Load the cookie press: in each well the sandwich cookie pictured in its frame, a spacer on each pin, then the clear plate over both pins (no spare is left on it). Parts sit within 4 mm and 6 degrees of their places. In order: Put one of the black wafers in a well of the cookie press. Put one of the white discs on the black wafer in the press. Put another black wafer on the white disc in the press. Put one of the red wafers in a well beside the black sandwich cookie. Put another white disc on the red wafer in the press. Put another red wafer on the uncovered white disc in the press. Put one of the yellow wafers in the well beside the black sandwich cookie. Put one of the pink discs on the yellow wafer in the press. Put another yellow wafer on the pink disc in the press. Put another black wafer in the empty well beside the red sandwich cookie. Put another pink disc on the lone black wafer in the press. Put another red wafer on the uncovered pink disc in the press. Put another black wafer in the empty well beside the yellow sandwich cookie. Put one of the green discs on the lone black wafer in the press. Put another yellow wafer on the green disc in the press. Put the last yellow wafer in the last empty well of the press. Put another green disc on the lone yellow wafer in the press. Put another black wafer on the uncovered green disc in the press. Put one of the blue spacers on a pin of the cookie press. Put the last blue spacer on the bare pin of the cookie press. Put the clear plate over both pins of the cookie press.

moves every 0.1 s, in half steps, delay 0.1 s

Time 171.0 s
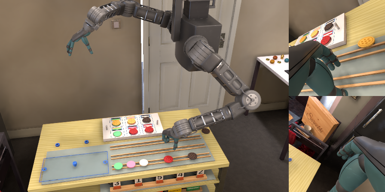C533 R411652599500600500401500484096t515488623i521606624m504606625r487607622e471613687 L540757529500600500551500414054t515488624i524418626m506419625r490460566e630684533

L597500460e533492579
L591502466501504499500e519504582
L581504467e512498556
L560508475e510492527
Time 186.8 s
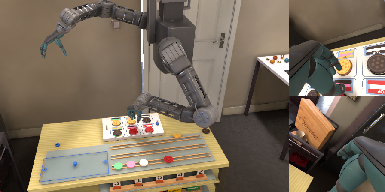C533 R377652593500600500401500484096t515488623i521606624m504606625r487607622e437613681 L485751581500600500563500422030t514475624i524430626m506431626r490460566e571695510

L436500479500496500500
L417502473500492500500
L403502468500488500500
L395500467500484500500
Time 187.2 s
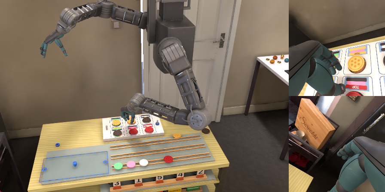C533 R377652593500600500401500484096t515488623i521606624m504606625r487607622e437613681 L471751576500600500565500424030t514475624i524430626m506431626r490460566e560701511

L393500465500482500500e432536526
L393502467500480500500
L393502467500478500500
L391500465500476502500
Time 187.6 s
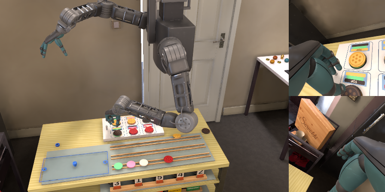C533 R377652593500600500401500484096t515488623i521606624m504606625r487607622e437613681 L449752569501600500575500434030t514475624i524430626m506431626r490460566e545708516

L393500465500474502500
L393502467500474500500
L393502467498474500500
L393500465498474502500
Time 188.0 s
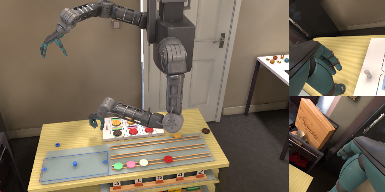C533 R377652593500600500401500484096t515488623i521606624m504606625r487607622e437613681 L429752562501600501585500447030t514475624i524430626m506431626r490460566e532710520

L395502465498474502500
L393502465500476500500
L393502467500476500500
L393500467498476502500
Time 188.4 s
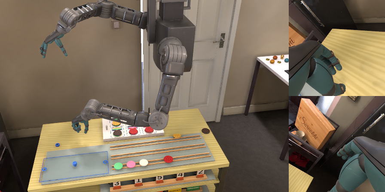C533 R377652593500600500401500484096t515488623i521606624m504606625r487607622e437613681 L406753555501600500593499463030t514475624i524430626m506431626r490460566e515710526

L395504467498478502500
L395506467498480502500
L403518470500480502500e410448504
L419530473500482502500e420444499
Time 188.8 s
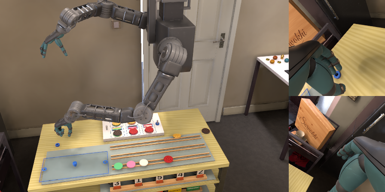C533 R377652593500600500401500484096t515488623i521606624m504606625r487607622e437613681 L380754547500600500598500481030t514475624i524430626m506431626r490460566e490701532

L454538476498486500500e448464506
L483538491
L500530500
L500510500498498502500
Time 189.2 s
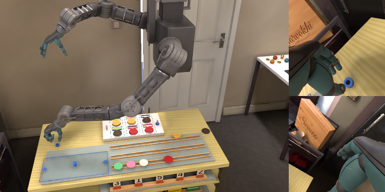C533 R377652593500600500401500484096t515488623i521606624m504606625r487607622e437613681 L372761544501600500599499489030t514475624i524430626m506431626r490460566e483696534

hold
L502500500500500500500
hold
L500500498
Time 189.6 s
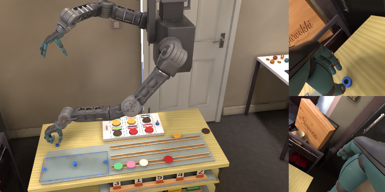C533 R377652593500600500401500484096t515488623i521606624m504606625r487607622e437613681 L372762544500600500599500489030t514475624i524430626m506431626r490460566e483696534

hold
L500502502
L504510506
L507520507
L504528506
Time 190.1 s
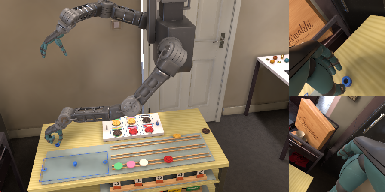C533 R377652593500600500401500484096t515488623i521606624m504606625r487607622e437613681 L372763545500600500599500489030t514475624i524430626m506431626r490460566e484696534

L502530502t501494500i500507500m500506500
L500522502t501497500i500504500m500502500
Lt501493499i499503499m500503499r500500499
Lt500496500i499506500m500506500r500500501
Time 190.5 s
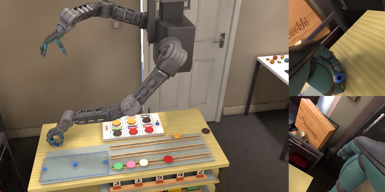C533 R377652593500600500401500484096t515488623i521606624m504606625r487607622e437613681 L372768545500600500599500489022t515472624i524435626m506434626r490460566e483696536

L500500498t500496500i500505500m500505500
Lt500502500m500499500r500500501
L500498500t500496499i500500499m500501499
L502486500t501493498i499500499m500502498r500500497
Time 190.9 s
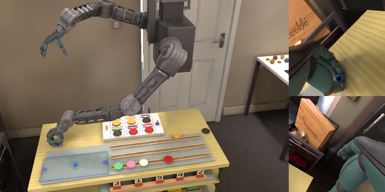C533 R377652593500600500401500484096t515488623i521606624m504606625r487607622e437613681 L372768545500600500599500489019t515471625i524438626m506436626r490460566e483696536

L504470502t501494498m500503499
L523456508500508500500t500495499r500500497
L546452520500516500500t500496499i500502499r500500497
L573462528500522500500
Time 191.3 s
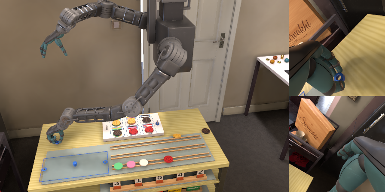C533 R377652593500600500401500484096t515488623i521606624m504606625r487607622e437613681 L375761546500600500599500485018t516469624i523437625m506437625r490460563e489700531

L589474537502526500500r500499498
L598484540502530500500t500495499i500503500m500503499r500499498
L598488540502532498500
L598490540500532498500
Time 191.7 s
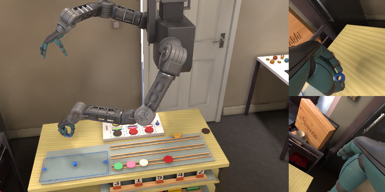C533 R377652593500600500401501484096t515488623i521606624m504606625r487607622e437613681 L392756553499600500595501469018t515469624i524437625m506437625r490459561e502705525

L598492540500534500500
L598492542502534500500
L598490540502534498500
L596490540502532498500
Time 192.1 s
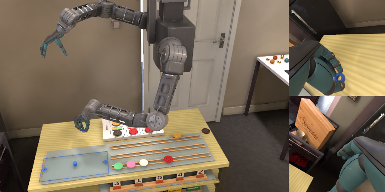C533 R377652593500600500401501484096t515488623i521606624m504606625r487607622e437613681 L413754562499600499585500447017t515469624i524437625m506437625r490459560e517707517

L596492540500532498500
L590494539500530498500
L579496533502526500500
L558502523502518500500
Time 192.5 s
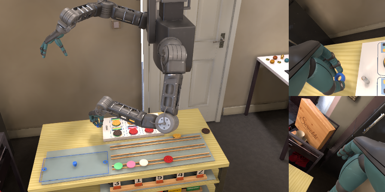C533 R377652593500600500401500484096t515488623i521606624m504606625r487607622e437613681 L435752571500600499569500427017t515469624i524437625m506437625r490459560e530705509

L537508513500512498500
L515506507500508498500
hold
L500500500
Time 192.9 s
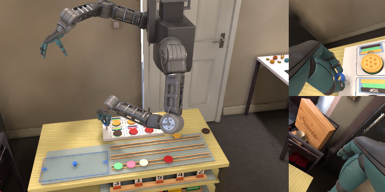C533 R377652593500600500401500484096t515488623i521606624m504606625r487607622e437613681 L442753574500600500562500422017t515469624i524437625m506437625r490459560e532704508

hold
L500502500
L498508500
L498514502
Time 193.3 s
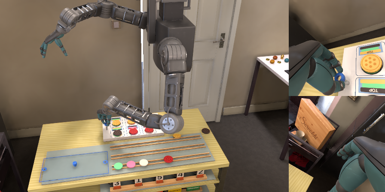C533 R377652593500600500401500484096t515488623i521606624m504606625r487607622e437613681 L442753574500600500562500422017t515469624i524437625m506437625r490459560e532704508

L500520502
L502522500
L500524500
L500526500
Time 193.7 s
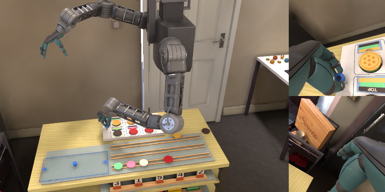C533 R377652593500600500401500484096t515488623i521606624m504606625r487607622e437613681 L442757574500600500562500422017t515469624i524438625m506437625r490459560e532705509

L500524500
L500522500t501496499m500502500r500500499
L500514500t500499500i500501500m500501500r500500499
L500508500t500501500i500499500m500499500r500500501
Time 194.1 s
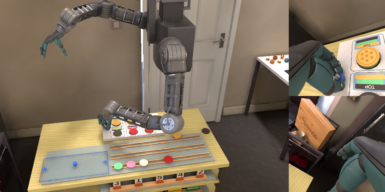C533 R377652593500600500401500484096t515488623i521606624m504606625r487607622e437613681 L442762574500600500563500422018t516470624i524437625m506437625r490459559e532705510

Lt500503500i500497500m500497500r500500501
L500500500t500505500i500495500m500495500
L498488494t500505500i500494500m500494500r500501503
L493476483m500497500r500501504
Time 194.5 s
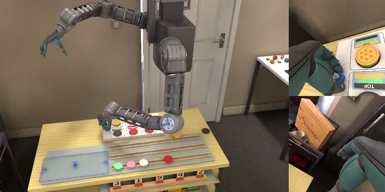C533 R377652593500600500401500484096t515488623i521606624m504606625r487607622e437613681 L442762574500600500563500422023t515472624i524435626m506434625r490459560e532705510

L478476458r500501505
L466482435
L459488415
L456492407r500500501
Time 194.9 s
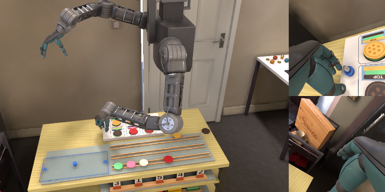C533 R377652593500600500401500484096t515488623i521606624m504606625r487607622e437613681 L438758566500600500562500422030t515476624i524430626m506431625r490460565e530702506

L454494404
L452496404
L452496404
L454496404
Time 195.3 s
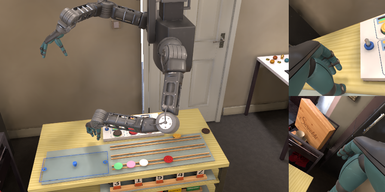C533 R377652593500600500401500484096t515488623i521606624m504606625r487607622e437613681 L427757544500600500562500422030t515476624i524430626m506431625r490460566e524696499

L454496404
L454496404
L454496406
L456498407
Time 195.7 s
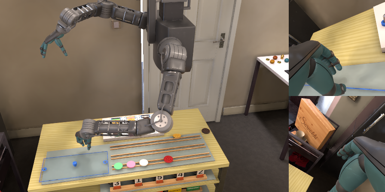C533 R377652593500600500401500484096t515488623i521606624m504606625r487607622e437613681 L418756526500600500562500422031t515476624i524430626m506431625r490460566e518694498

L459500413
L463500423
L473504444
L483510465
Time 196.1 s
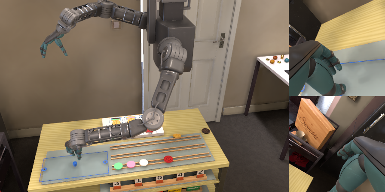C533 R377652593500600500401500484096t515488623i521606624m504606625r487607622e437613681 L408756506500600500562500422031t515476624i524430626m506431625r490460566e506690500

L493510483
hold
L500500500
hold
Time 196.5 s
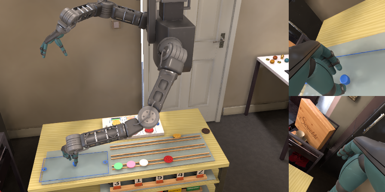C533 R377652593500600500401500484096t515488623i521606624m504606625r487607622e437613681 L407757502500600500562500422031t515476624i524430626m506431625r490460566e504690500

hold
L502506504
L504512506
L504522506
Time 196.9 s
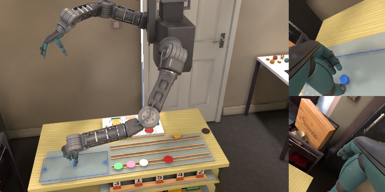C533 R377652593500600500401500484096t515488623i521606624m504606625r487607622e437613681 L407758503500600500562500422031t515476624i524430626m506431625r490460566e504690501

L502530502
L500530500
L500522500t500495500i499506500m500505500
L500512500
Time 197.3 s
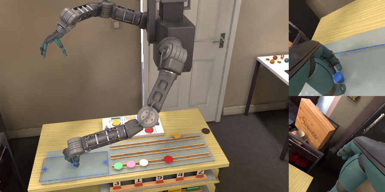C533 R377652593500600500401500484096t515488623i521606624m504606625r487607622e437613681 L407764503500600500562500422029t515475624i524431626m506432626r490460566e503691503

L500506500t500495500i500506500m500505500
Lt500496500i500506500m500505500
Lt500496500i500506500m500505500
Lt500501500i500506500m500506500
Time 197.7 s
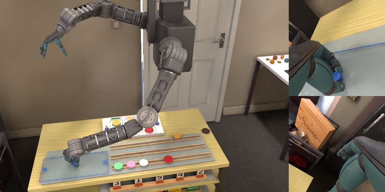C533 R377652593500600500401500484096t515488623i521606624m504606625r487607622e437613681 L407765503500600500562500422018t515471625i524438626m506438626r490460566e502691503

Lt500497499i500502499m500502499
Lt500489497i499503498m500504497r500500498
Lt501482495i499505498m500506497r500500497
L500492500t501483495i499507498m500507497
L500480500t502484495i499508498m500508497r500500497
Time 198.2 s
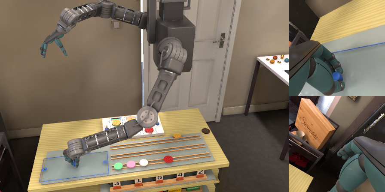C533 R377652593500600500401500484096t515488623i521606624m504606625r487607622e437613681 L407765503500600500562500422015t515469624i524440625m506439625r490460564e502691503

L500464500t501484495i498509497m499509496r500500497
L502454502
L511446515r500500497
L527448530
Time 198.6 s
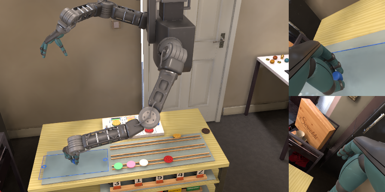C533 R377652593500600500401500484096t515488623i521606624m504606625r487607622e437613681 L408758504500600500562500422014t515469624i524441625m506439625r490460560e507690499

L542458545t502484495r500499497
L555474556
L560486563
L560492565r500499499
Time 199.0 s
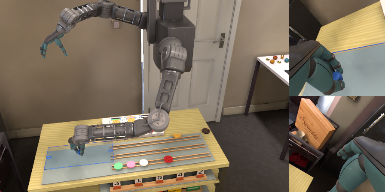C533 R377652593500600500401500484096t515488623i521606624m504606625r487607622e437613681 L416751512500600499562500422014t515469624i524441625m505439625r490459557e517691495

L560494565
L560494565
L560494565t501484495r499499499
L560496563
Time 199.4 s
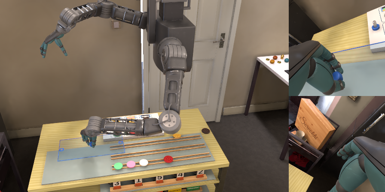C533 R377652593500600500401501484096t515488623i521606624m504606625r487607622e437613681 L431750528500600499562500422014t516469624i524441625m505439625r490458557e532690492

L560496563
L560496565500498500500
L560494565
L562496565
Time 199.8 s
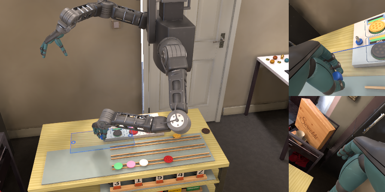C533 R377652593500600500401501484096t515488623i521606624m504606625r487607622e437613681 L444749542500600499563499422014t515469624i524441625m505439625r489457556e541689491

L561496563
L562496565
L562496567502502500500
L562496567
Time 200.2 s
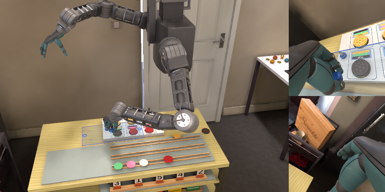C533 R377652593500600500401501484096t515488623i521606624m504606625r487607622e437613681 L457749555500600499563500422014t515469624i524441625m505439625r489457556e548688492

L562496565
L560496565
L557496561e539518531
L553496558e539518533
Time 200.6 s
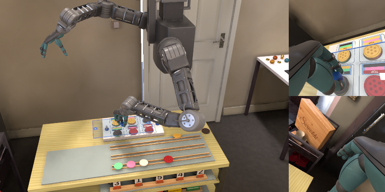C533 R377652593500600500401501484096t515488623i521606624m504606625r487607622e437613681 L470748569500600500563500422014t515469624i524441625m505439625r489457556e556691497

L546500550e532512527
L537502539e524510522
L526504528e517508517
L518506519e511506511
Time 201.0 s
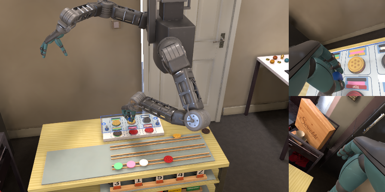C533 R377652593500600500401500484096t515488623i521606624m504606625r487607622e437613681 L479749579500600500563500422014t515469624i524441625m505439625r489457556e562694502

L509504509e504502506
L502502502
hold
hold
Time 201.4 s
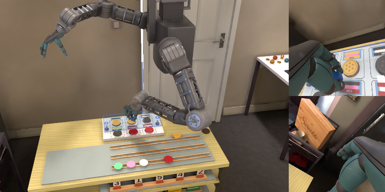C533 R377652593500600500401500484096t515488623i521606624m504606625r487607622e437613681 L481750580500600500563500422014t515469624i524441625m505439625r489457556e562694503

hold
hold
L498498498
hold
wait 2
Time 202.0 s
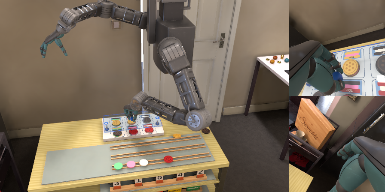C533 R377652593500600500401500484096t515488623i521606624m504606625r487607622e437613681 L480750580500600500563500422014t515469624i524441625m505439625r489457556e562694503

L500500500498502500500t500484495
L500502500498502498500
L500504500498502498500
L500506500498504498500
L502512500
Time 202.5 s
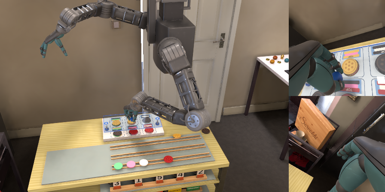C533 R377652593500600500401500484096t515488623i521606624m504606625r487607622e437613681 L480751580501600499562499421014t515469624i524441625m505439625r489457556e562694503

L500518500
L500520502
L500522500
L502532500
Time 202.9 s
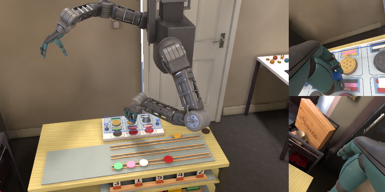C533 R377652593500600500401500484096t515488623i521606624m504606625r487607622e437613681 L480753580501600499561498421014t515470624i523442625m505440625r489457556e561695503

L502540498
L504542498
hold
hold
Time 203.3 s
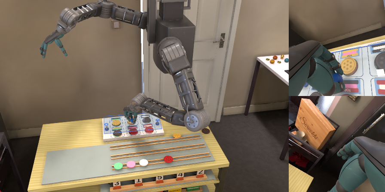C533 R377652593500600500401500484096t515488623i521606624m504606625r487607622e437613681 L480753581501600499561499421014t514472624i523445624m505443624r489457556e561695504

L506532496
L506524496
L504514496
L504506496
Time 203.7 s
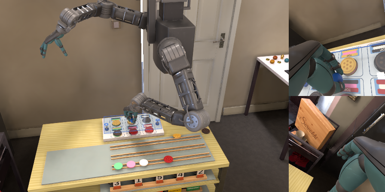C533 R377652593500600500401500484096t515488623i521606624m504606625r487607622e437613681 L480753581502600499561498421014t514471624i523444624m505442624r489457556e561695503

L502498498
L502492498
L500488500
L500488500
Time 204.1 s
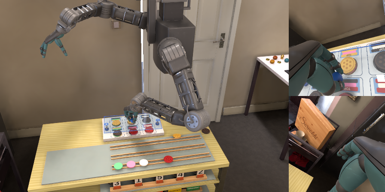C533 R377652593500600500401500484096t515488623i521606624m504606625r487607622e437613681 L481752580502600498561498421014t514470624i523442625m505440625r489457556e561695503

L500492500
hold
Lt502484495i499508497m500508496
hold
